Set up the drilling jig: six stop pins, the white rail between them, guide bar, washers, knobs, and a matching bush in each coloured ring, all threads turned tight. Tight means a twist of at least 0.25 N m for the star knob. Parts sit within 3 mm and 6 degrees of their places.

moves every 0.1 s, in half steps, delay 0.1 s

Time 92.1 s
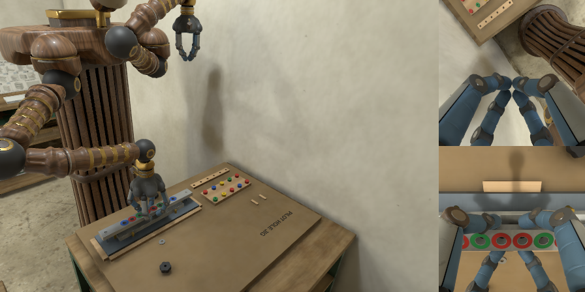C528 R440698472501600500600499499050t500464677i532495676m494534676r465506677e367599404 L467564586500600501444500417010t500514679i514500678m500485679r486500678e418541509

R504496502
R502496506
R499494506
R496494505
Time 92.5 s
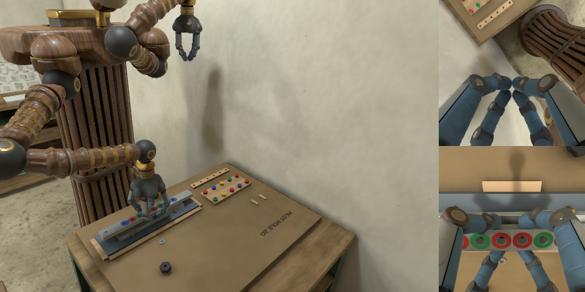C528 R440698472500600500600500499051t500464677i532495676m494534676r465506677e368599404 L467564586500600501444500417010t500514679i514500678m500485679r486500678e418541509

R496496501
R499500498e503492500
R503500500e506496501
R506500501e504504502
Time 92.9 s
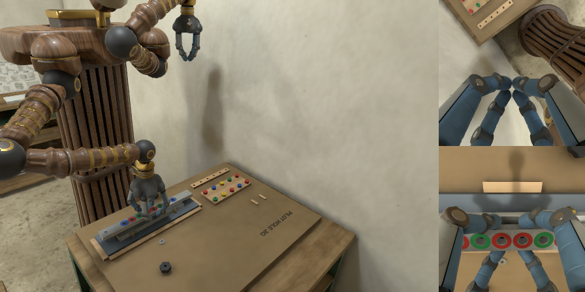C528 R440699472500600500600500499050t500464677i532495676m494534677r465506677e368599404 L467564586500600501444500417010t500514679i514500678m500485679r486500678e418541509

R504500502e501504502
R500500503e498502501
hold
hold
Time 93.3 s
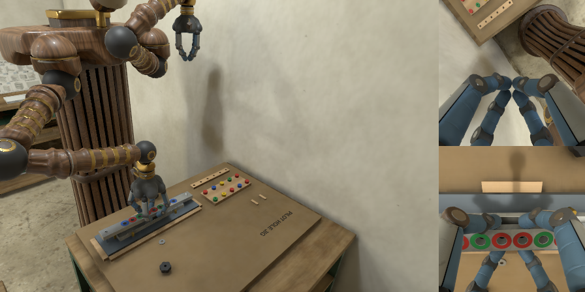C528 R440700472500600500600500499051t500464677i532495676m494534677r465506677e368599404 L467564586500600501444500417010t500514679i514500678m500485679r486500678e418541509

hold
R500500503t500505499i494502498m503493498r506497498
Rt500501500i499500500m500499500r501500500
Rt500499500i501500500m500501500r499500500
Rt500498500i502500500m501501500r499499500
R500500500500500500500t500498500i503501500m501502500r498499500
